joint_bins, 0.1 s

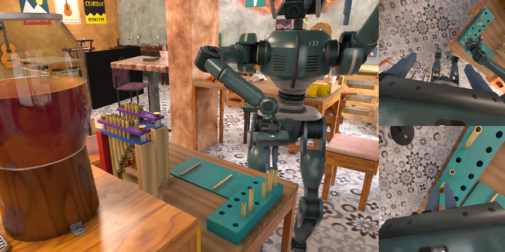R joints 93 22 -120 95 -108 51 62, 508 -66 144, 30 11 -95, 34 -94 0, 13. L joints 142 15 -124 54 -41 108 -149, 492 162 612, 0 0 -100, 0 -100 0, 110. Torso joints 424. Base. Camera 1423 -69 615, -90 -28 -34, -29 96 -2

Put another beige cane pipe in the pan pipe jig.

131 129 129 130 130 130 127 23 128 128 128 128 128 128 128 255 128 128 128 128
